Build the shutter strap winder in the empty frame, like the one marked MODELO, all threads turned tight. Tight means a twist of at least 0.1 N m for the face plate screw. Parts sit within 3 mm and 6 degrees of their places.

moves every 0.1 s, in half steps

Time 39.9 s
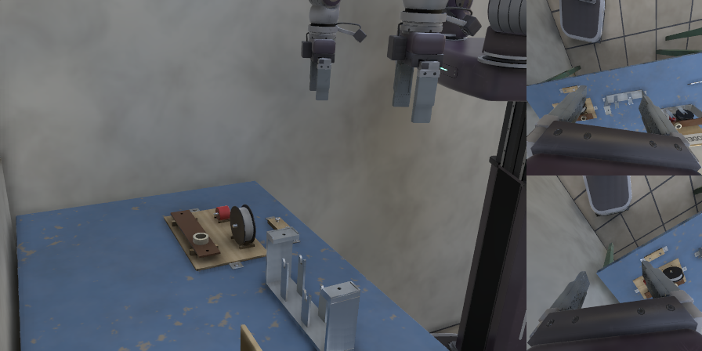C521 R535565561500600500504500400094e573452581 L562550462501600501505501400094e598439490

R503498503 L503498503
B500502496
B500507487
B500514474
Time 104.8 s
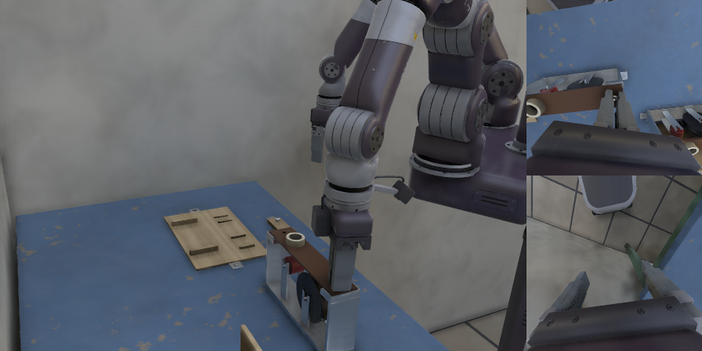C521 R545610577501600500443501418094e587497570 L530604416500600499501499400010e560493450

L504498504500610497500
L504496504500610497500
L504496504501612499500
L504496502501612499500
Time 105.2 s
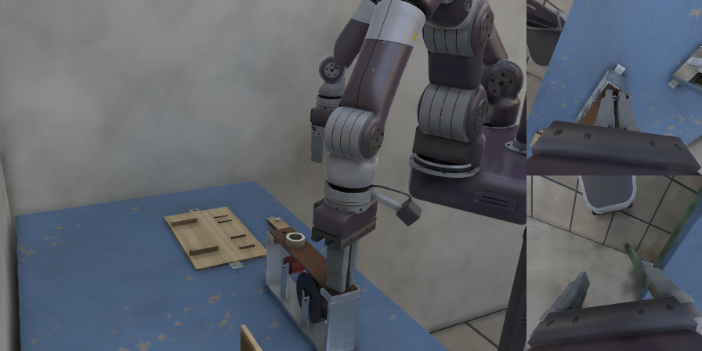C521 R545610577501600500443501418094e587497570 L530604416500600500426500432010e560493450

L504496502499612499500
L504496502499612499500
L503496503499612499500
L503496503500612500500
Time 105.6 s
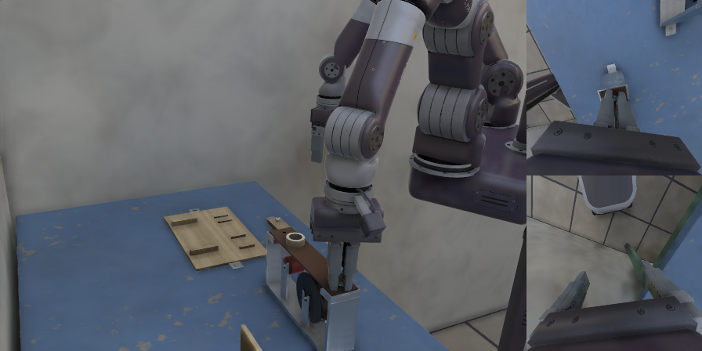C521 R545610577501600500443501418094e587497570 L530604416500600499400500509010e560493450

L503496503501604499500
L503496503501566499500
L503496503500524500500
hold
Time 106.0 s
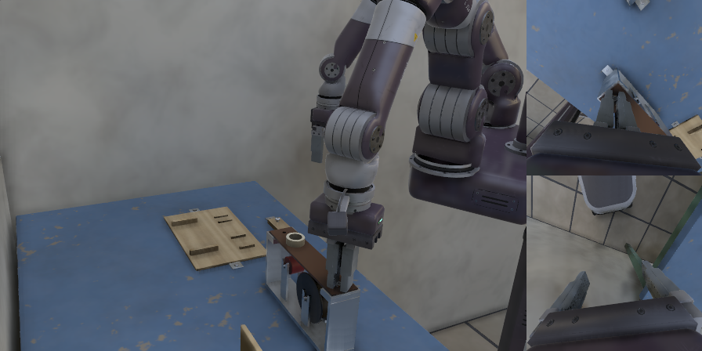C521 R545610577501600500443501418094e587497570 L530604416500600500412500547010e560493450

hold
L503496503500452500510
L503496503500406500507
L503496503501388501500
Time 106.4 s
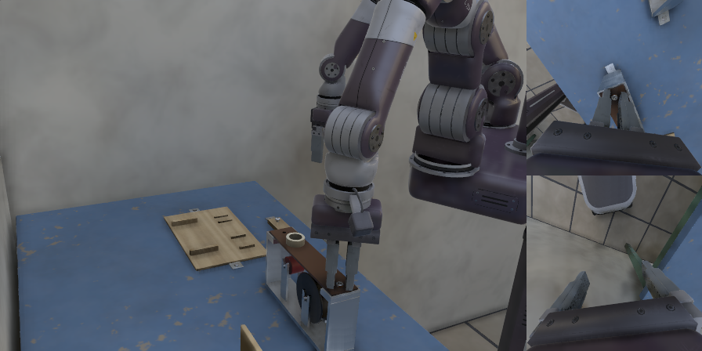C521 R545610577500600500443501418094e587497570 L531604416500600500400500505017e560493450

L503498500501388501500
L501500499501388501500
L501500499499386501500
L501498501499388501500
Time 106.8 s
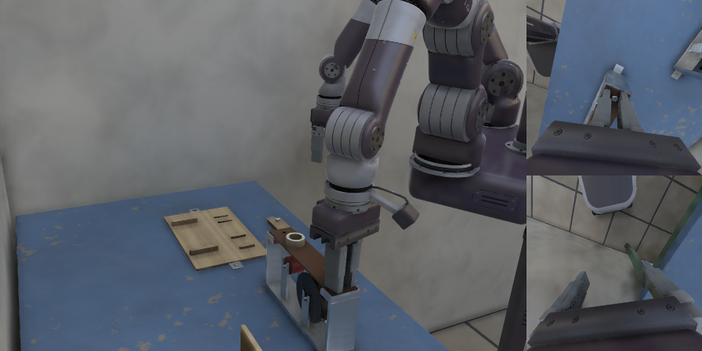C521 R545610577501600500443501418094e587497570 L531604416500600499430500429017e560493450

L503496503501390501500
L501498501501390501500
L503498500501388501500
L503498500501388501500
